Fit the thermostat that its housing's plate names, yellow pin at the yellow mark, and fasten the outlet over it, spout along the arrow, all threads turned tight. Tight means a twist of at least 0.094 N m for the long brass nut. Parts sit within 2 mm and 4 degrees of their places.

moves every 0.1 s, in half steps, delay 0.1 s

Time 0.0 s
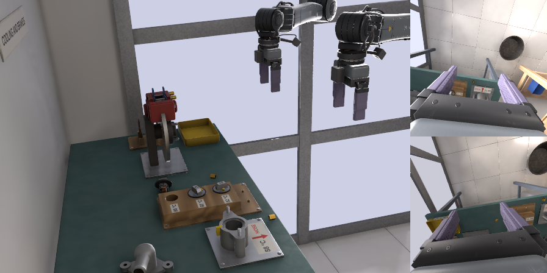C523 R545613611500600500522500402094e602562681 L585607527500600500522500402094e656564580

hold
B500502497
B499508489
B497515478
B496523466
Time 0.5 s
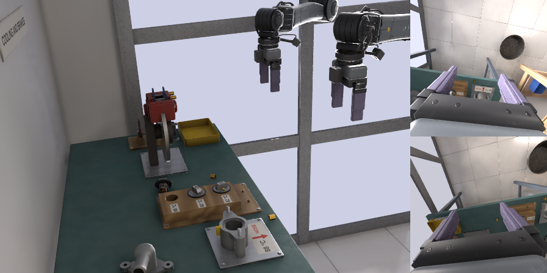C523 R545613611500600500519500402094e603562680 L583607526500600500520500402094e656564579

B496530456
B495537448
B495542441
B495546434
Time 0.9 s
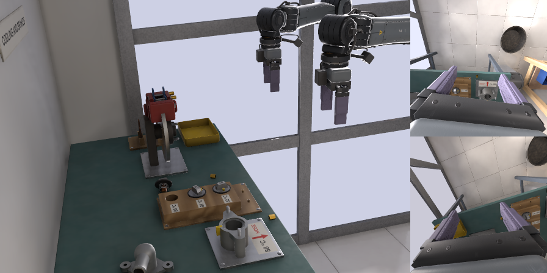C523 R547613611500600500505500400094e613563673 L572607522500600500505500400094e652564565

B495549428
B494551425
B494553424
B494553424
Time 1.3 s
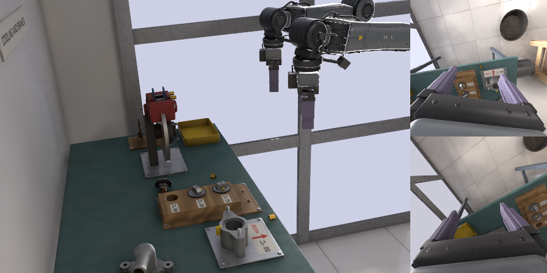C523 R549613611500600500483500402094e627563656 L554607518500600500483500401094e642564543

B495551425
B495549429
B495546434
B495541440
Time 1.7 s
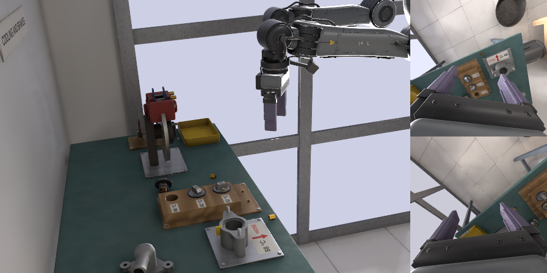C523 R551613610500600500461500408094e638563637 L535607518500600500461500408094e626564522

B496536448
B496530457
B496523466
B497515477
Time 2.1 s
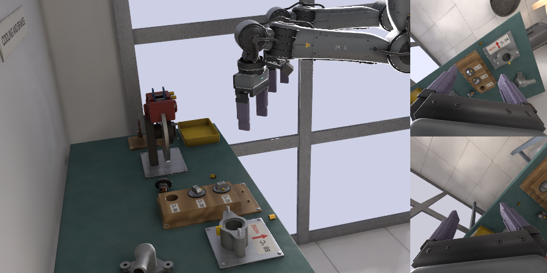C523 R552613609500600500447500415094e642563621 L522607521500600500447500415094e612564510

B499508488
hold
hold
hold
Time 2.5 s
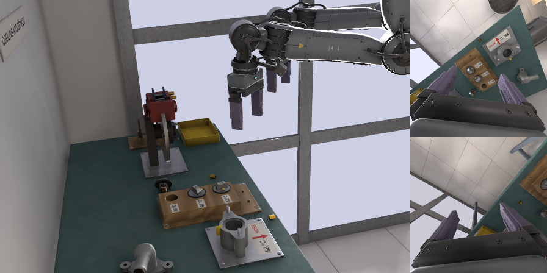C523 R552613609500600500444500417094e643562617 L519607522500600500445500417094e608564508

hold
hold
R500502500 L500502500
R500510500e500510500 L500510500e500510500
R500522500e500522500 L500522500e500522500
